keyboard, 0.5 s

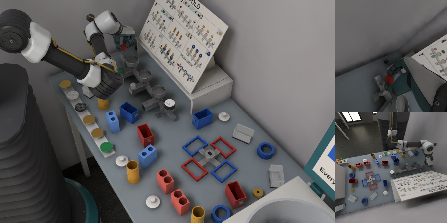R -194 1082 1365, 0 100 0, 50 0 87, 25, tips 16 25 125, 24 65 125, 6 65 125, -11 43 56, -22 42 51. Base. Camera 1186, 0 74 67, 100 0 0

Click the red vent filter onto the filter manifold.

> a2 f10 s1 x15 thumb -1 0 0
